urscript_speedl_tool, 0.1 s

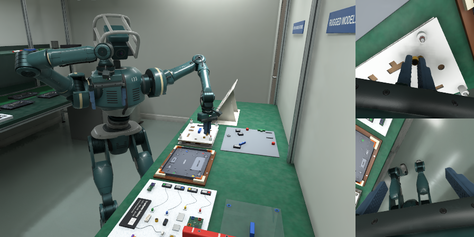R -278 271 978, 0 100 0, -88 0 -47, 110. L 174 543 1361, 1 100 0, -87 1 -49, 12. Base. Camera 616, 0 32 95, 100 0 0

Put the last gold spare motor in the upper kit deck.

speedl(in_tool([0.000, 0.000, 0.000, 0.00, 0.00, 0.00]), a=5) # right
rq_move(0) # right
speedl(in_tool([-0.045, 0.168, 0.001, 0.00, 0.00, 0.00]), a=5) # left
rq_move(255) # left
set_base([0.000, 0.000, 0.00])
